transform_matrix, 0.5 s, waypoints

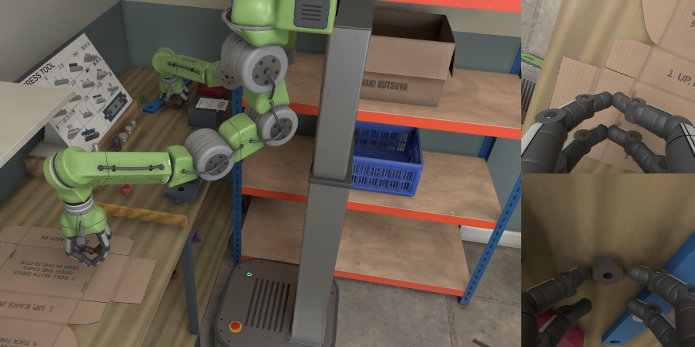R 529 -471 27, 5 -43 -90, 99 11 0, 35, tips 18 -25 147, 18 27 146, -18 25 147, -18 -25 147. L 400 466 150, 0 0 -100, 91 41 0, 0, tips 18 10 146, 18 -3 146, -18 -6 146, -18 7 146. Base. Camera -97 1131 985, 13 -78 -62, -98 -19 3
right matrix: -0.102 0.994 0.048 0.529 0.896 0.112 -0.430 -0.471 -0.433 0.000 -0.902 0.027; gripper: 0.035; thumb: 0.018 -0.025 0.147; index: 0.018 0.027 0.146; middle: -0.018 0.025 0.147; ring: -0.018 -0.025 0.147
left matrix: -0.406 0.914 -0.003 0.400 0.914 0.406 0.003 0.466 0.004 -0.002 -1.000 0.150; gripper: 0.000; thumb: 0.018 0.010 0.146; index: 0.018 -0.003 0.146; middle: -0.018 -0.006 0.146; ring: -0.018 0.007 0.146
base: 0.000 0.000 0.000

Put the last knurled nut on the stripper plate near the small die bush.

right matrix: -0.101 0.994 0.049 0.530 0.896 0.113 -0.430 -0.471 -0.433 0.001 -0.901 0.025; gripper: 0.022; thumb: 0.018 -0.018 0.147; index: 0.018 0.020 0.146; middle: -0.018 0.016 0.147; ring: -0.018 -0.015 0.147
left matrix: -0.406 0.914 -0.003 0.400 0.914 0.406 0.002 0.466 0.003 -0.002 -1.000 0.150; thumb: 0.018 0.008 0.146; index: 0.018 0.001 0.145; middle: -0.018 -0.004 0.145; ring: -0.018 0.004 0.145
